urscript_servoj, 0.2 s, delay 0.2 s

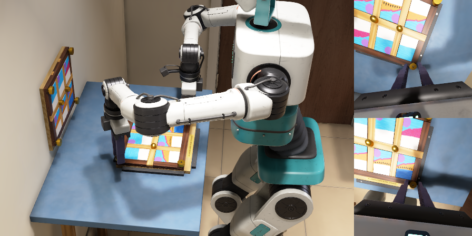R joints 62 37 -84 133 -114 97 90, 282 -112 43, 0 0 -100, 6 -100 0, 33. L joints 92 26 -110 90 -88 71 -90, 482 117 44, 0 0 -100, -46 89 0, 34. Torso joints 309. Base. Camera 174 1424 1207, 8 -79 -60, -99 -11 1
servoj([1.0799, 0.6432, -1.4592, 2.3180, -1.9887, 1.6933, 1.5635]) # right
rq_move(189) # right
servoj([1.6108, 0.4601, -1.9153, 1.5746, -1.5327, 1.2447, -1.5657]) # left
rq_move(188) # left
set_torso([0.309])
set_base([0.000, 0.000, 0.0000])

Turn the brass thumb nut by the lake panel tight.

servoj([1.2026, 0.6477, -1.5761, 2.3201, -1.9435, 1.6037, 0.6527]) # right
servoj([1.6325, 0.4551, -1.9408, 1.5761, -1.5120, 1.2284, -0.6161]) # left
set_torso([0.307])
set_base([0.000, 0.000, -0.0001])
